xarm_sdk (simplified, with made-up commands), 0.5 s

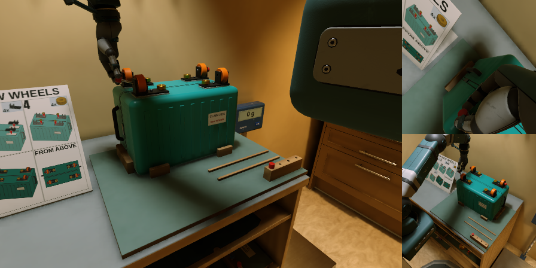R 649 114 295, -71 6 -70, 69 -12 -72, 2, tips 15 36 125, 15 62 125, 7 45 62. Base. Camera 57 334 399, 69 -60 -41, -65 -76 1
arm.set_servo_cartesian([648.9, 113.8, 295.5, -134.3, 2.5, 82.8])
arm.set_gripper_position(19)
arm.move_thumb(15.1, 36.0, 124.6)
arm.move_index(15.3, 61.7, 125.4)
arm.move_middle(6.9, 44.7, 62.3)
base.move(0.0, 0.0, 0.0)

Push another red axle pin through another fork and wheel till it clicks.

arm.set_servo_cartesian([642.5, 115.8, 288.1, -134.3, 2.6, 82.8])
arm.set_gripper_position(0)
arm.move_thumb(15.8, 45.5, 121.7)
arm.move_index(16.8, 52.3, 122.4)
